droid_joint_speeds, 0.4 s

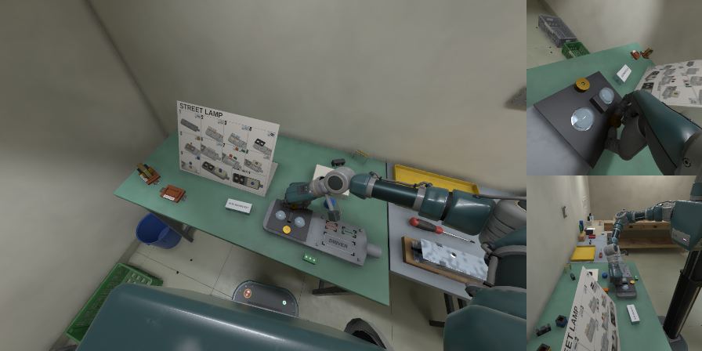R joints 73 47 -105 105 99 -36 -52, 426 -42 893, 5 2 -100, -10 99 2, 10, tips 17 30 107, 18 64 109, 7 45 69, -10 42 62, -21 41 56. Torso joints 800. Base. Camera 125 11 1510, 56 12 -82, 20 -98 0

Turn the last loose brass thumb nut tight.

[0.00, 0.00, 0.00, 0.00, 0.00, 0.00, 0.00, 0.84, 0.000, -0.019, 0.003, -0.003, 0.013, 0.003, 0.000, 0.000, 0.000, 0.000, 0.000, 0.000, 0.000, 0.000, 0.000, 0.000, 0.000, 0.000, 0.000]
